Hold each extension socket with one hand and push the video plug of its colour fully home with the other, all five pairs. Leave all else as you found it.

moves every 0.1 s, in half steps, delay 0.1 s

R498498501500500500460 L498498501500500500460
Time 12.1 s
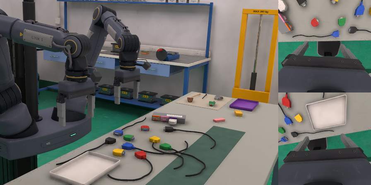C513 R457586499500600500441500419110e384515526 L493589580500600500441500419110e462508649

R501500504502492499460 L507502502501496502460
R504502510503478497460 L518506503504488507460
R512510526508456493500 L540512503506480510500
R523518551509436489460 L564520503509476513460
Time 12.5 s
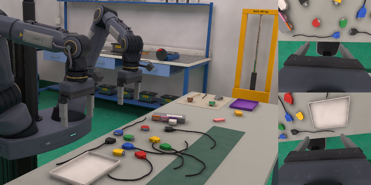C513 R458586501501600502451502413100e384515525 L496590581496600502446500416095e463508647

R533528569509424486460 L581526504507474515463
R540534582511420485471 L586528505507476515500
R541536584510422484500 L582530506506478513500
R541538587507424481500 L579532503503478513500
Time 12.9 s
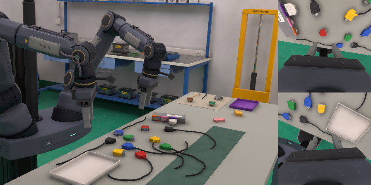C513 R466593516507599512505512401050e385517523 L513596581485599506462500407050e473515637

R541542587506424476500 L578532504503476513500
R541544584505424475500 L576534505503478513500
R538548581505424475500 L573540505503478513500
R533548569503430476500e532540467 L564542503503478513500
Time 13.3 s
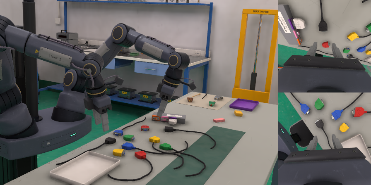C513 R475602534514597522560510421050e391521519 L530603582473596506478500402050e486526629

R523542551502444477500 L547538502502482511500
R511532528501466483500 L525530502501488507500
R502518511501484492500 L508516501
R500506503500494497500
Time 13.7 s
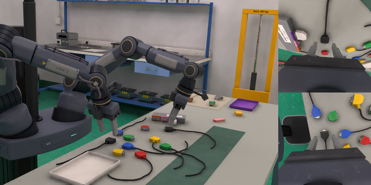C513 R479611543518594529584501446050e396528514 L539611582466594504490500401050e495539624

L500500500
hold
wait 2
L497498503
R496498501
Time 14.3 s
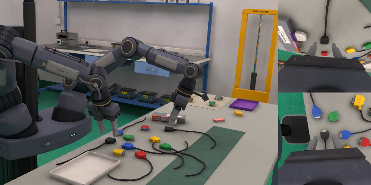C513 R479611543518594529585500448050e396529513 L539611582466594503490500401050e496540624

hold
hold
R498500501 L497498500500498500500
R500508500 L497506500500496500500
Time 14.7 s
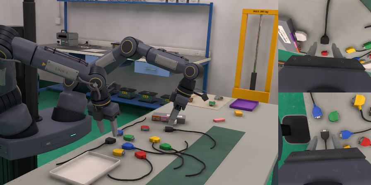C513 R479611543518594529585500448050e396529513 L539611582466594503490500401050e496540624

R500518500 L498516501500494500500
R498528501 L500528503
R498530501 L498530501
R498526501 L497526500
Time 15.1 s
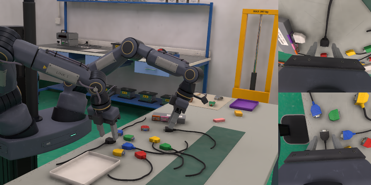C513 R479616543518594529585500448050e397530512 L539616582466594502493500400050e496541624

R497518500 L498518501
hold
hold
L497498500
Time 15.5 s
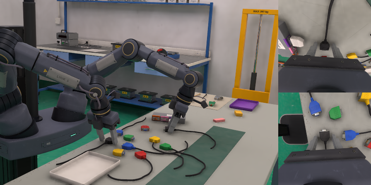C513 R479619543518594529585500448050e398531511 L539619582466594503493500400050e497542624

hold
R498500501500500500460 L498498501500500500460
R498500501500500500460 L498498501500500500460
R498498501500500500460 L498498501500500500460
hold
R500498500 L498498501500500500460
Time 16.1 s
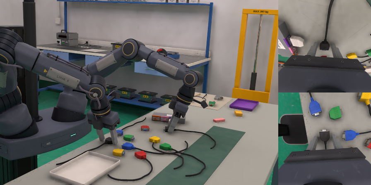C513 R479619543518594529585500448050e398531511 L539619582466594503493500400041e497542624

R500500500499500498463
R498500501
hold
R498496501 L497496500
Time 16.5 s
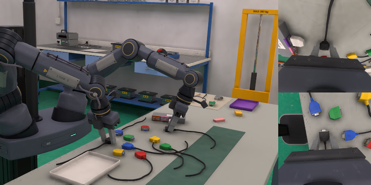C513 R479619543518594529585499448033e398531512 L539619582466594503493500400033e497542624

R498478501 L497478500
R501454502 L496454498
R504422502502502499500 L486420493498498501500
R510396502504504499500 L474398485500494506500
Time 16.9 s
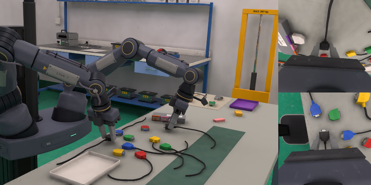C513 R479614543518594529585499448033e397529513 L539614582466594503493500400033e496540624

R515380503509508495500 L458388476499484514500
R522378504515512490500 L443394465500474524500
R532380507521516484500 L428404457499466533500
R539382508524520482500 L416416449495462536500
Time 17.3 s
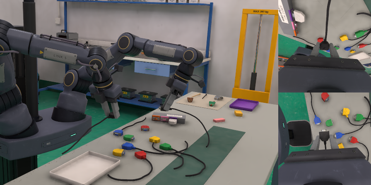C513 R483591543524591533582500443033e392524516 L531592577457590498504499400033e492536624

R547384512527524476500e486496499 L405432445490458540500
R556388515530528471500 L400446443489456542500
R564400519532532467500 L405460442484454540500
R564420521531530465500 L416472449483458536500
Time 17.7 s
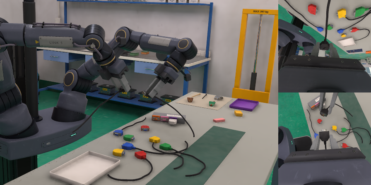C513 R493566546545578544571500429033e388522517 L512577565437575477534500406033e488529629

R550450521522524470500 L439486466487468527500
R530478516513516481500 L465496480490480516500
R515494511506508489500 L484500490495488507500
R504498505 L495500497498496501500
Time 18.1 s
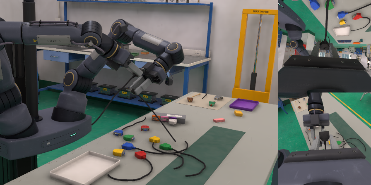C513 R504554550567559546557500418033e386521517 L498574557432558456555500416033e484522637

hold
hold
hold
hold
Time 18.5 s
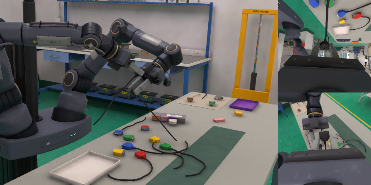C513 R505554550568557546556500417033e386522517 L498574556432557454556500417033e484522637

L498498501
hold
R497498503
hold
hold
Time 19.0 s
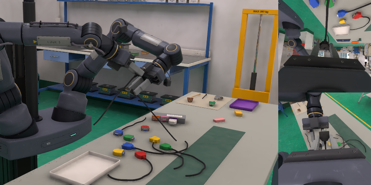C513 R504554550568557546556499417033e386522517 L498574556432557454556500417033e484522637

hold
R493502495508500503500 L507500508488502492500
R485506489517500507500 L515500514474504483500
R476516484530498511500 L526498517457508469500
R468528485540498516500 L532498515443512459500
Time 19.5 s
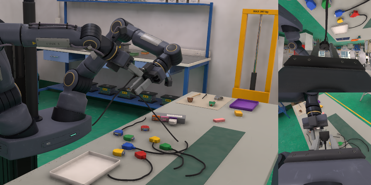C513 R503555549567556549556506417033e386523516 L500574558435557450555489417033e483521640

R467536489546498516500 L532500509437512454500
R468542496546498516500 L530498503437512454500
R472544501547498517500 L527496500437512454500
R476544505547498517500 L521498497437514454500
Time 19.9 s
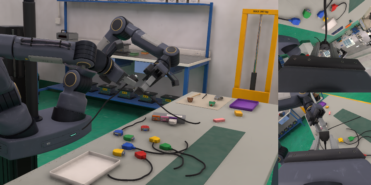C513 R497563546560545566554538425033e383531507 L507574559447549431536439429033e483520650

R478546508547498517500 L519498494437514454500
R479544513547496517500 L515496490437512454500
R486540517547496517500 L508496488437512454500
R491536521546498516500 L501496486437512454500
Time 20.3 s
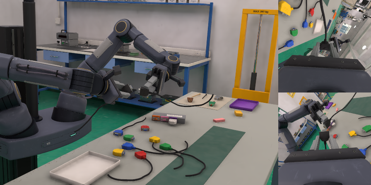C513 R492572548554527580548568445033e383543498 L511574558453530417504407464033e487524656

R500532524544498517500 L494496481438512456500
R508522527540498516500 L487496479443512459500
R511512525530500511500 L484496482457508469500
R510502518518500506500 L484498488474504480500
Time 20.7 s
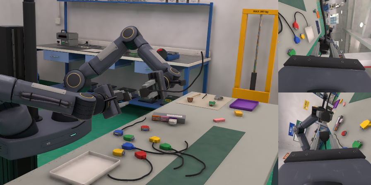C513 R492579553551506586539587471033e387557492 L510573554451506413472404509033e495532658

R504498510508500503500 L486498493488502489500
R501498504 L493498498495502497500
L498498501
hold
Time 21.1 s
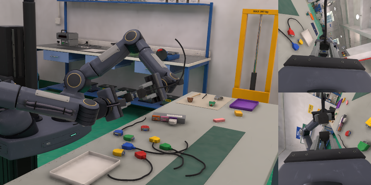C513 R494580555551500586536591479033e389561491 L508573552450500414464409521033e497535658

hold
hold
hold
hold
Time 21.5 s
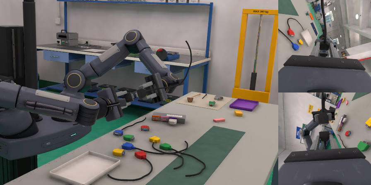C513 R494580555551500586536591479033e389561491 L508573552449499414464409522033e498535658

hold
hold
L491500502500500497500
L485502505502500496500
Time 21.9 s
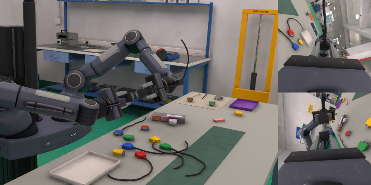C513 R494580555551500586536591479033e389561491 L508573552449500414464409521033e498535658

L485502505
L490502504
R503498500500502500500 L489504502500502500500
R506496500502502499500 L487504503502504499500
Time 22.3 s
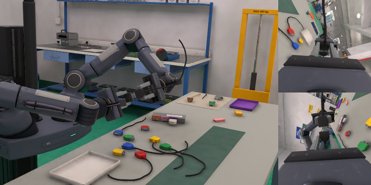C513 R494580555551500586536591478033e389561491 L506574552450501414463410521033e497534659

R509494498502504499500 L483506504
R513490497502506499500 L477508504502506499500
R515488495503508497500 L471510504502508499500
R517488496 L469510503503510497500
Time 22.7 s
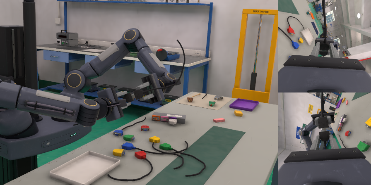C513 R494580555551500586536591479033e389561491 L506574553450501413462410521033e496534659

R517488496
hold
R509492498502506499500 L480504499501506502500
R502494499500502500500 L487500498500504500500
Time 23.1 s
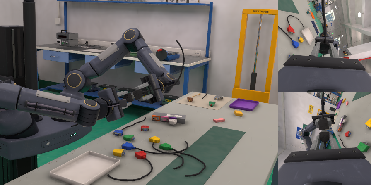C513 R495580555551499586537591479033e390562491 L505575553449502414462410520033e496533660

R496498501498500501500 L495496497500500500500
R493500504498498501500 L502496496498498501500
R493502504 L503496497
L504494499
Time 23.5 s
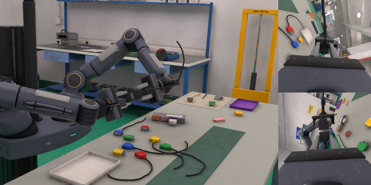C513 R494579554551500586536591478033e389561491 L504575553449501414463410521033e496534659

R492502507
hold
L498498501500500500500
hold
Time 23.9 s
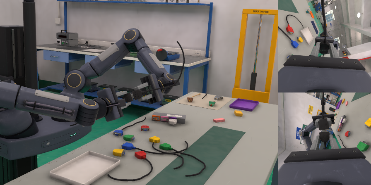C513 R494579554552500586536591478033e389561491 L504575553449501414463410521033e496534659

hold
hold
R495500504 L498498501500500500500
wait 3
L498498501
hold
hold
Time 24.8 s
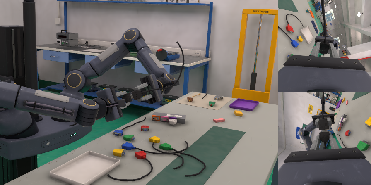C513 R494580555551500586536591479033e389561491 L504575553448502414463410521033e496534659

hold
hold
L498498501500500500517
hold
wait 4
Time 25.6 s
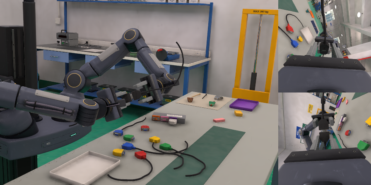C513 R493580555550500586536591479033e389561491 L504575553448502414463410521050e496534659

L504496507500498500500
L518492521497496500500
L520482541502500493500
L506470556512508484500
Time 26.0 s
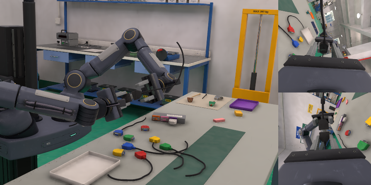C513 R493580555550500586536591478033e389561491 L506574556450501414462410521050e496533661

L486460557525516471500
L472460538533522458500
L463462522535528449500
L459462514534530444500
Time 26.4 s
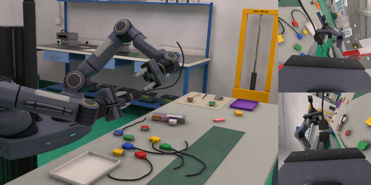C513 R493580555550500586536591478033e389561491 L503566566443530423443419511050e486523663

L460464509532528443500
L459466504528528441500
R496498501496496498500 L459466501526530438500
R489498499487488501500 L460468500523528438500
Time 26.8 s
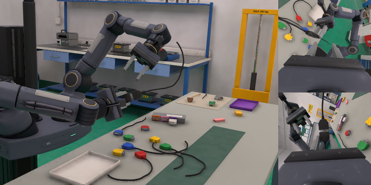C513 R493580555550501587536591478033e389561491 L495559567451569446415448511050e475515660

R482498497474476504500 L465472499520528438500
R477496491457462503500 L467474499516528439500
R477498486445452500500 L479482500511522448500
R477500483441450496500 L487490501505516464500
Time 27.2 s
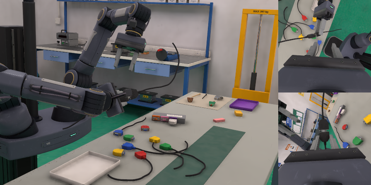C513 R490580553531522593541584466033e393553495 L488553567479591464404487525050e466510658

R479502481438448490500 L494496502503510479500
R477504480440446483500 L497498503502504490500
R476508476439444476500
R475512474443444470500
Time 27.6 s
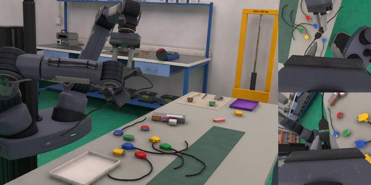C513 R485581549500561580565561453033e405544505 L487553567490594468405501530050e463509658

R475518471444444463500
R474526470448442458500
R470540465454444456500
R470560462463452458500
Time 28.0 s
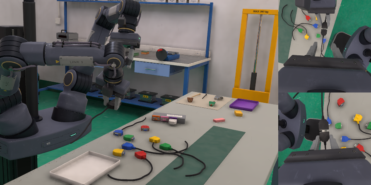C513 R480586542495588548593522470033e406536511 L487553567490594468405500530050e463509658

R472584461475462466500
R477602470488482484500e472524468
R483608478
R491594489
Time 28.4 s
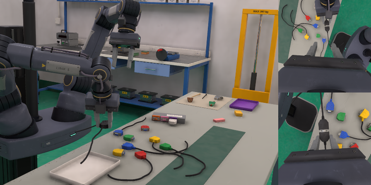C513 R475605535503594534599500490033e396535507 L487553567490594468405500530050e463509658

R495570497
R497544500
R497522500
R498508501
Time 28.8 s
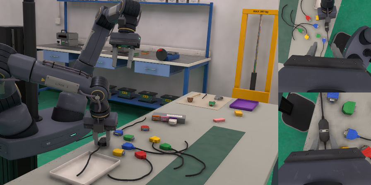C513 R474618534504594534599500489033e397541503 L487553567490594468405500530050e463509658

hold
hold
hold
hold
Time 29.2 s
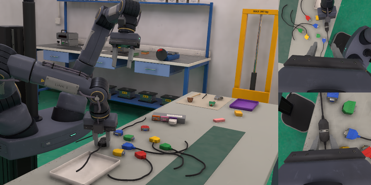C513 R474619534504594534599500489033e397541503 L487553567490594468405500530050e463509658

L500500503
hold
hold
hold
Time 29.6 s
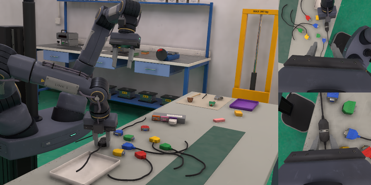C513 R474619534504594534599500489033e397541503 L487553567490594468405500530050e463509658

hold
hold
hold
R498498501500500500500
hold
hold
hold
R498498501500500500517
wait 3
